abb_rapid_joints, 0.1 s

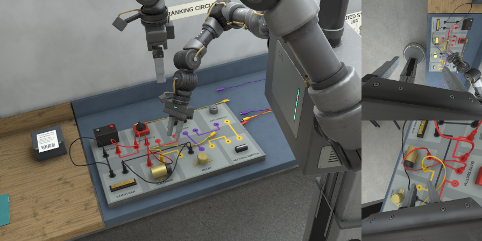R joints 41 72 -76 114 -33 -11 72, 414 -346 122, 31 44 -85, 69 -71 -12, 28. L joints 153 -16 -129 81 -30 67 -157, 449 -80 590, 0 0 -100, 0 -100 0, 110. Torso joints 934. Base. Camera 470 828 1135, -6 -78 -63, -99 12 -5
T_ROB_R: MoveAbsJ [40.9,72.1,-75.9,113.9,-33.3,-11.0,71.9], vmax, fine, tool0;
T_ROB_R: g_MoveTo 27.6;
T_ROB_L: MoveAbsJ [152.9,-16.0,-129.5,80.9,-30.4,67.3,-156.7], vmax, fine, tool0;
T_ROB_L: g_MoveTo 110.0;
Set_torso [933.6];
Set_base [0.0,0.0,0.0];

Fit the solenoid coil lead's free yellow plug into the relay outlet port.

T_ROB_R: MoveAbsJ [50.1,69.7,-75.5,112.9,-56.7,-3.3,83.4], vmax, fine, tool0;
Set_base [-0.1,0.0,0.0];
